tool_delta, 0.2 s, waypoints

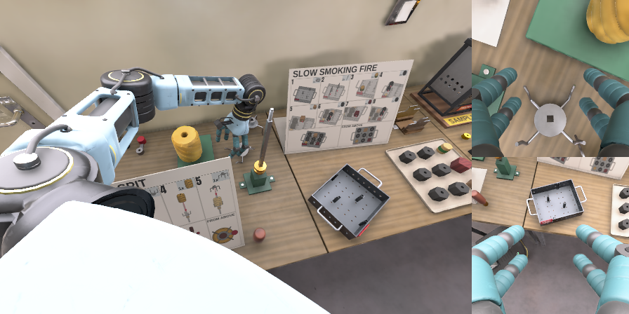R 457 297 1, -25 77 59, 92 0 39, 53, tips 19 -35 131, 19 34 131, -19 35 131, -19 -35 131. L -26 575 416, -30 93 -20, -55 0 84, 69, tips 19 42 131, 19 -42 131, -19 -42 131, -19 42 131. Base. Head 32 57. Camera 674, 0 84 54, 100 0 0

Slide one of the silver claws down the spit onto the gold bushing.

R500500500500500500501t500500500i500500500m500500501r500500501 L497500505501500497501t500500500i500500500m500499501r500500500 B500500500 E499499
